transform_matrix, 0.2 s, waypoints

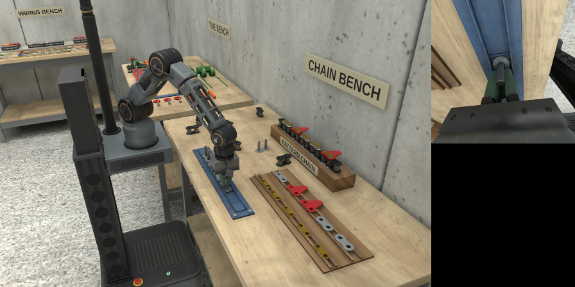R 316 -403 39, 0 0 -100, -100 0 0, 11. Base. Camera -36 -1404 770, 27 84 -47, 95 -32 -4
matrix: -0.002 -1.000 0.005 0.316 -1.000 0.002 0.001 -0.403 -0.001 -0.005 -1.000 0.039; gripper: 0.011
base: 0.000 0.000 0.000

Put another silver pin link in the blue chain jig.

matrix: -0.002 -1.000 0.005 0.316 -1.000 0.002 -0.001 -0.403 0.001 -0.005 -1.000 0.038; gripper: 0.026
